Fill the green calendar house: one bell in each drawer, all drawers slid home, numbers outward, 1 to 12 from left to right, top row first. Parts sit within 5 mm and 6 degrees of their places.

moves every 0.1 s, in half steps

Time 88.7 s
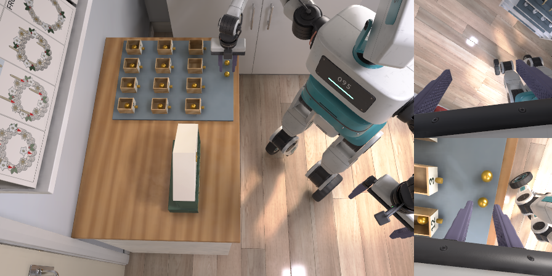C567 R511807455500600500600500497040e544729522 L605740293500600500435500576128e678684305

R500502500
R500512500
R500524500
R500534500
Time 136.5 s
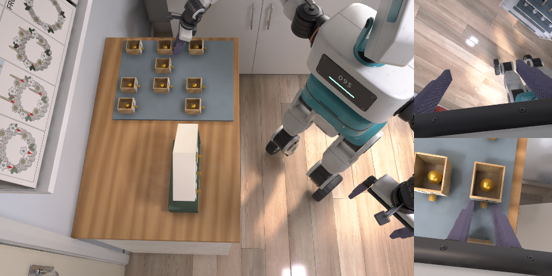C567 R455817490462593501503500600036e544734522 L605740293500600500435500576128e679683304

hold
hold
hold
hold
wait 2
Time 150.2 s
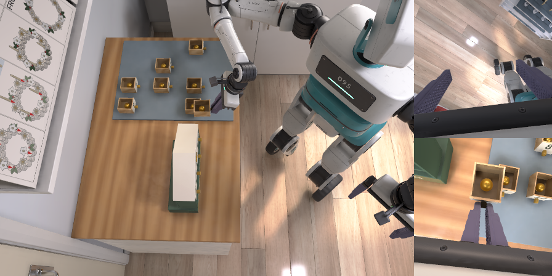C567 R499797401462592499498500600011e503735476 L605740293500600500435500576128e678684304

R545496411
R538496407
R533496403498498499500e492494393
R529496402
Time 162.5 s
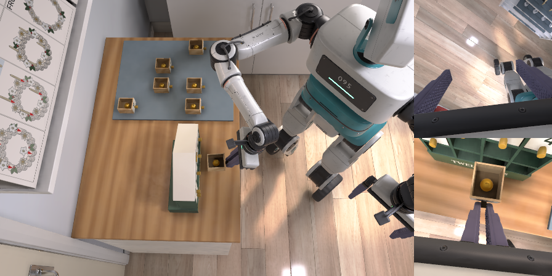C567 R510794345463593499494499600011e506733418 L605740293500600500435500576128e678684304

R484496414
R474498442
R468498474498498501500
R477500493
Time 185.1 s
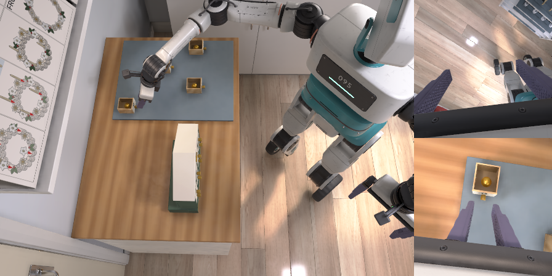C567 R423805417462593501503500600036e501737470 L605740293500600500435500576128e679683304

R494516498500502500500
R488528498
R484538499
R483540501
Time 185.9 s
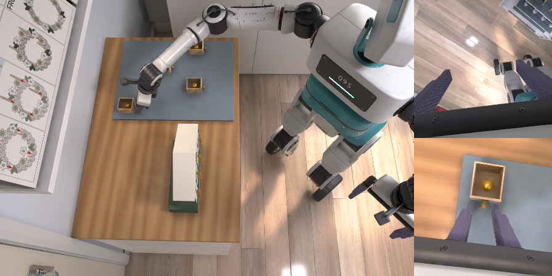C567 R418817417463593502504500600036e500741464 L605740293500600500435500576128e679683304

hold
R500500500500500500464
hold
hold
hold
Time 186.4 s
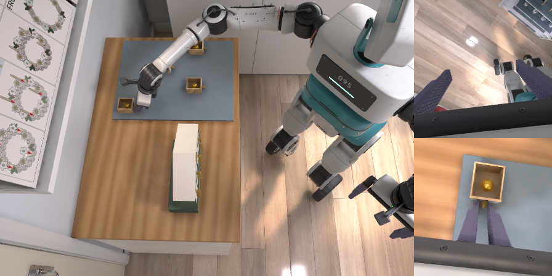C567 R418817417463593502504500600011e500742464 L605740293500600500435500576128e679683304

hold
hold
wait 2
R500480500
R500460500
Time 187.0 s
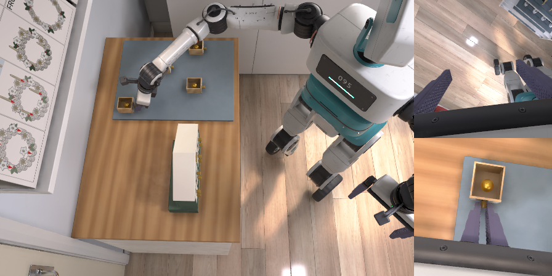C567 R418814417462593502504500600011e500741464 L605740293500600500435500576128e679683304

R506440500
R520432496
R547446491
R571470486
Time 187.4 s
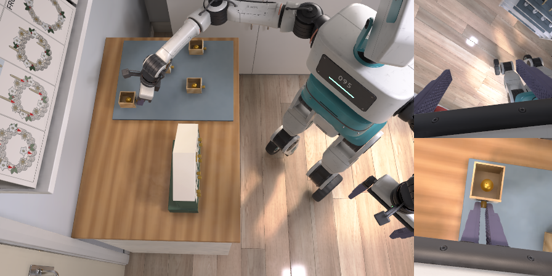C567 R426802416462592502504500600011e501736469 L605740293500600500435500576128e679683304

R584488484500498500500
R593498482
R598502481
R598504481
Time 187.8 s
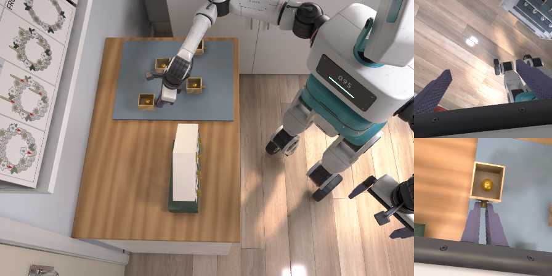C567 R446801412461592501503500600011e504735478 L605740293500600500435500576128e679683304

R598504481501498496500
R598502481
R598502481501498498500
R598502481e499496502
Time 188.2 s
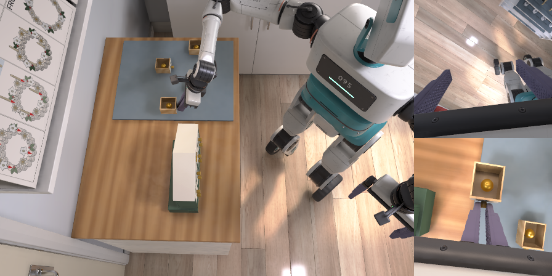C567 R467801408461592501501500600011e505735481 L605740293500600500435500576128e679683304

R596504479499498498500e497496491
R595502474
R595502468501498498500
R591504461
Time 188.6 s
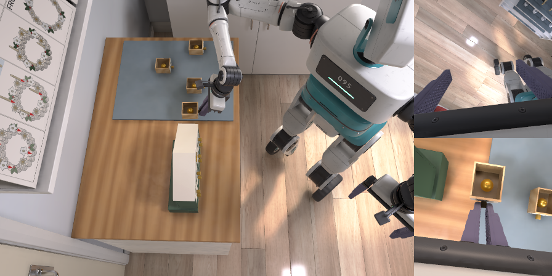C567 R486801403462592500500500600011e503735477 L605740293500600500435500576128e678683304

R584504450501498498500
R577504440501496498500
R567506430
R557506421e489502398
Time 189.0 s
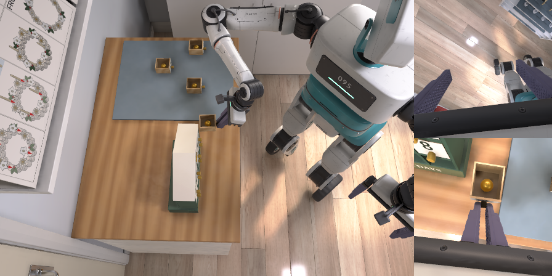C567 R504802387462593500498500600011e499738459 L605740293500600500435500576128e678683304

R543506413500498500500
R531504409500496500500
R520504406
R512506403498498499500
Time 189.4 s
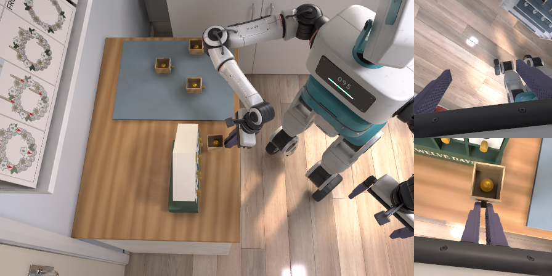C567 R510803370462593500497499600011e500738436 L605740293500600500435500576128e678684305

R507506402
R500506402
R498506401498496501500
R498506401
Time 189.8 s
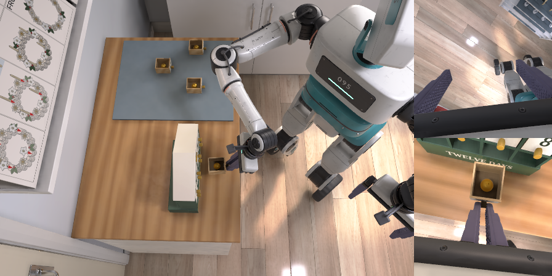C567 R511805345463593500496499600011e507739417 L605740293500600500435500576128e678684305

R496506401
R494504402498496501500
R488504407
R479504418
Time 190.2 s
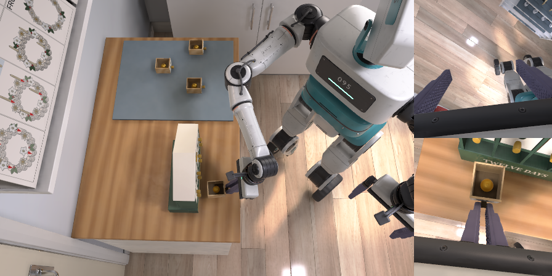C567 R510806325463593499494499600011e518739400 L605740293500600500435500576128e678684305

R471502445498498501500
R466502473
R476500491
hold
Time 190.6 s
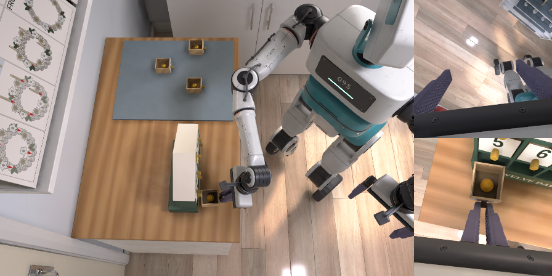C567 R505807319463593498494500600011e523739395 L605740293500600500435500576128e678684305

hold
hold
R491500503
R484500506
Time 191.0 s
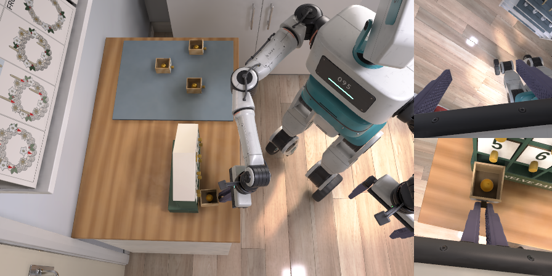C567 R504806320462593498494500600011e522739396 L605740293500600500435500576128e678684305

R484500506
R484500506
R481500501500506500500
R476500495500510500500
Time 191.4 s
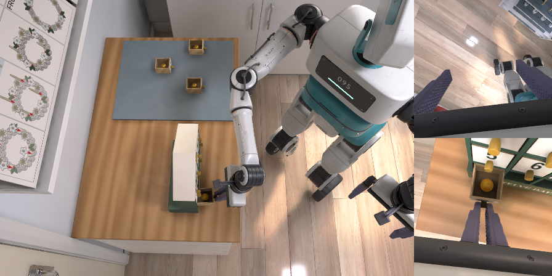C567 R500807320463593499496500600011e522739396 L605740293500600500435500576128e678684305

R469500493500512500500
R462500493500510500500
R457500496
R456502499
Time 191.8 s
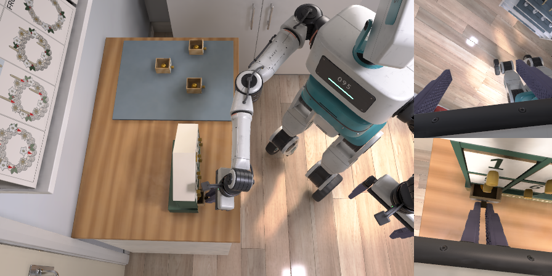C567 R491807319463593501502499600011e526739392 L605740293500600500435500576128e678684305

R462500501499500502500
R475500499499500502511
R488500498
hold
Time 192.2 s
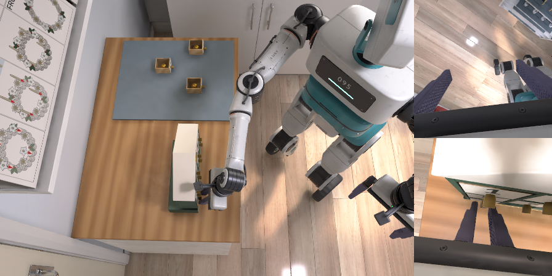C567 R486807319463593501502500600022e527739392 L605740293500600500435500576128e678684305

hold
hold
hold
R521500500
R541500502
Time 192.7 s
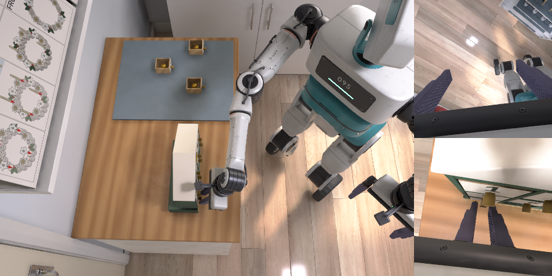C567 R487807319462593501502500600022e526739392 L605740293500600500435500576128e678684305

R550498515
R545496537
R525496568
R503496593501502498514
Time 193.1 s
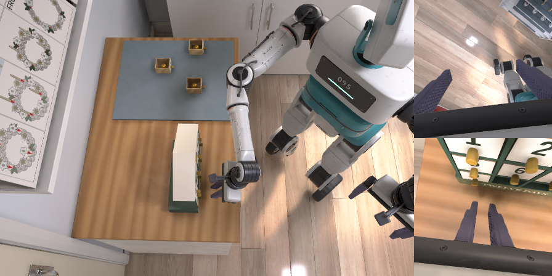C567 R497806325462592501502500600022e517738401 L605740292500600500435500576128e678684305

R494496605
R493494607e446506597
R492494608502500499500e454502597
R491496608e463496595
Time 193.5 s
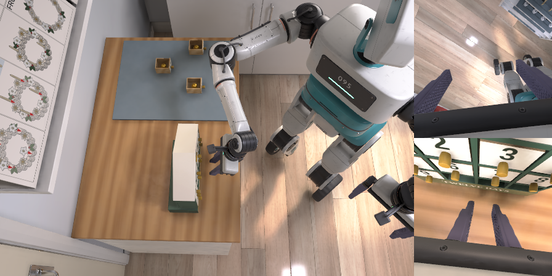C567 R495805350462592500502501600036e504738423 L605740293500600500435500576128e679683304

R491496608e471498598
R493492607
R493494607
R493496607
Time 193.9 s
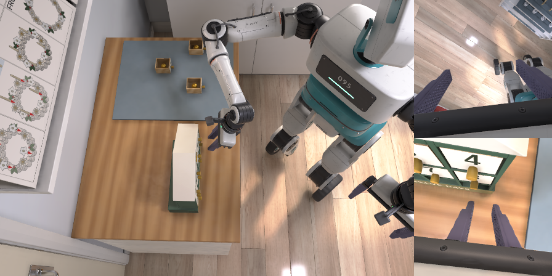C567 R494803373462592500502500600036e499737445 L605740293500600500435500576128e679683304

R492496608
R494496609
R497496608
R497496608
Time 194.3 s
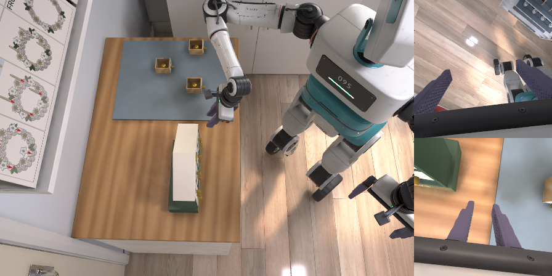C567 R493802397462593500502500600036e501736470 L605740293500600500435500576128e679683304

R497496608
R499498606
R501498607
R501498607
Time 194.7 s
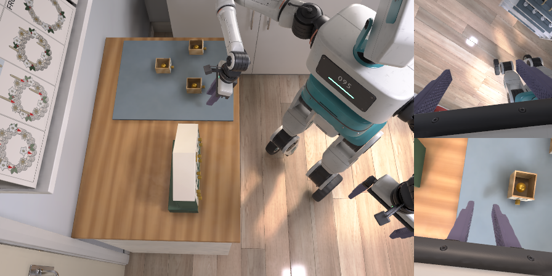C567 R493802421462593501502500600036e512734495 L605740293500600500435500576128e679683304

R502498605
R504498606
R504498606
R506498606e621490576
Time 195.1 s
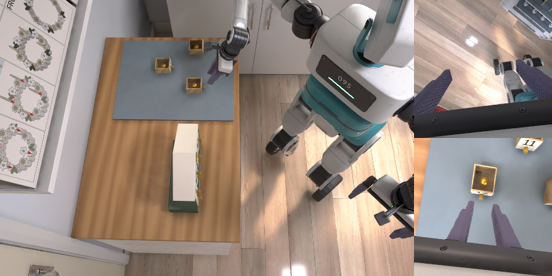C567 R493801444462593501502500600036e534731517 L605740293500600500435500576128e679683304

R506498606e629494564
R504500606
R504500606500502500500
R506500606
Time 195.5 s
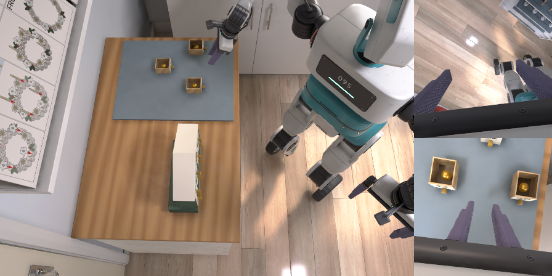C567 R495801467463593501502500600036e563728528 L605740293500600500435500576128e679683304

R502504603e602492508
R500510596e583498502
R494518567
R492524535
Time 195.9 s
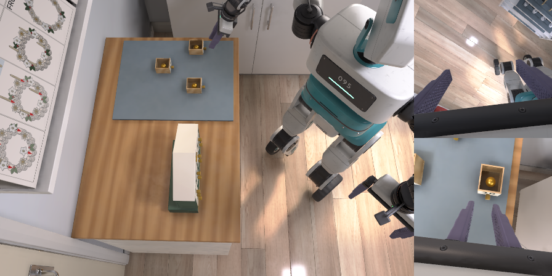C567 R495803487462593500503501600036e581727529 L605740293500600500435500576128e679683304

R493518515
hold
hold
hold
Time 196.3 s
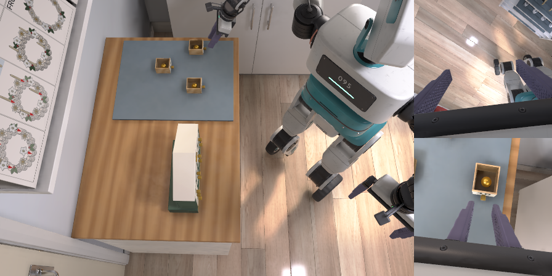C567 R494806489462593501503500600036e580727529 L605740293500600500435500576128e679683304

R494514498
R488530498
R484538499e473516500
R483540501
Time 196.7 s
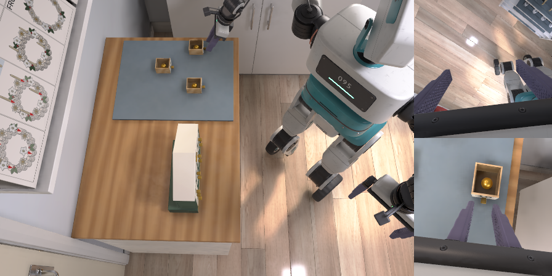C567 R492811489463593501503500600036e577728529 L605740293500600500435500576128e679683304

R485534500
R489526501
R494516500
hold
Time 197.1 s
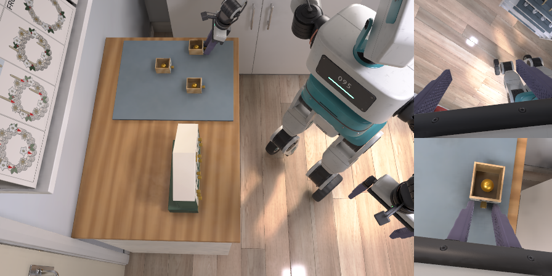C567 R489817489463593501503500600036e573730529 L605740293500600500435500576128e679683304

hold
R501498498500500500464
hold
R500500500
hold
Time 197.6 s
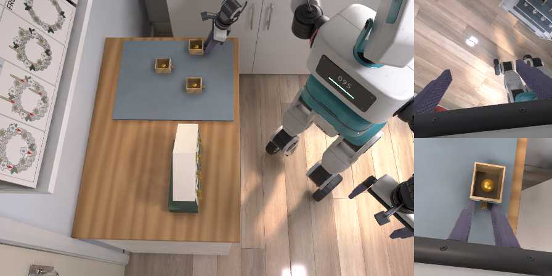C567 R489817489462593501503500600023e573730529 L605740293500600500435500576128e679683304

hold
hold
hold
hold
R500480500
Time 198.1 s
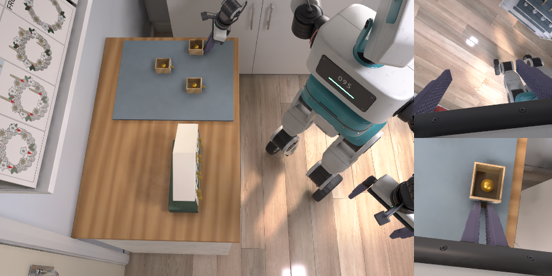C567 R489817489463593501503500600011e572730529 L605740293500600500435500576128e679683304

R501458498
R500438492e511494499
R498430480e502502499
R495448455
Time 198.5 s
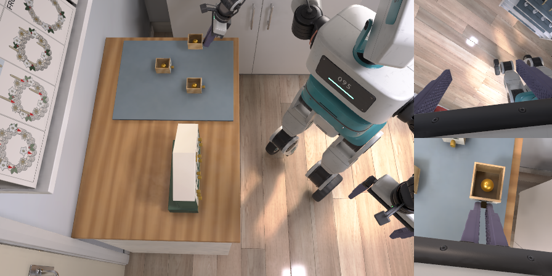C567 R489803486462593501503500600011e574728529 L605741293500600500435500576128e678684304

R494474429
R495490411500498500500
R500498402
R505500399
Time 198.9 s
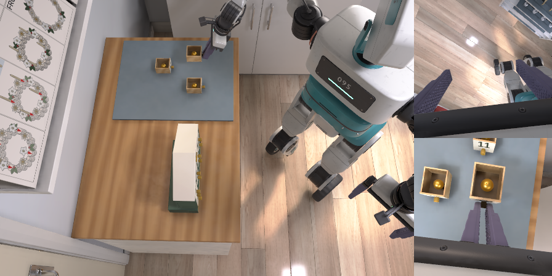C567 R488801466463593501502500600011e559729527 L605740293500600500435500576128e678684305

R510502398500498500500
R515500400
R521500402498496499500
R526500401
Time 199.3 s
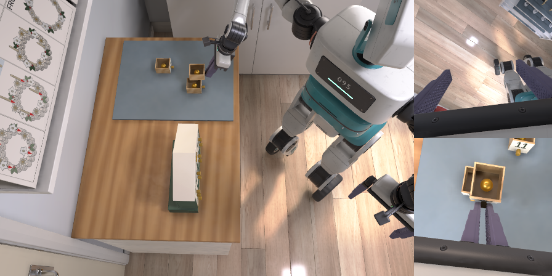C567 R492801444463593500500500600011e537731518 L605740293500600500435500576128e678684305

R529500402
R531500405500498500500e403514414
R533500405e409508406
R533502405498498499500e420504392
